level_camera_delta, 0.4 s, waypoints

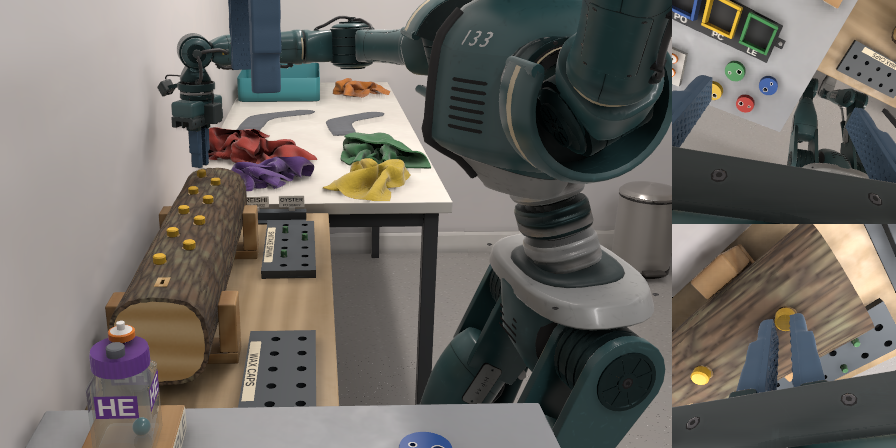R -265 391 1462, -1 100 0, 38 1 93, 12. L -66 89 627, 0 100 0, -24 0 97, 110. Base. Camera 571, 0 34 94, 100 0 0

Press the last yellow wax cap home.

R500508500500500500488 L500500500 B500500500
